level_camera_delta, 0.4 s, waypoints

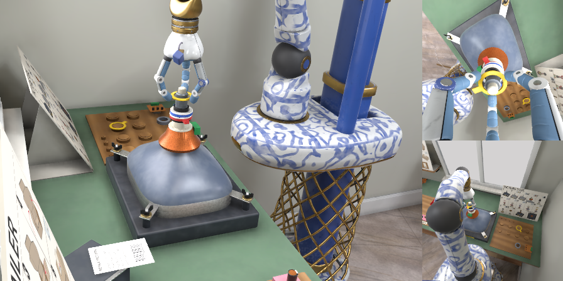R -35 428 1062, 1 100 0, -82 1 57, 49, tips 0 -32 147, 28 17 146, -29 16 146. Base. Camera 711, 4 46 89, 100 -8 0

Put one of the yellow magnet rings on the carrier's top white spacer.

R500524500500498501485t500504499i495497499m506497498
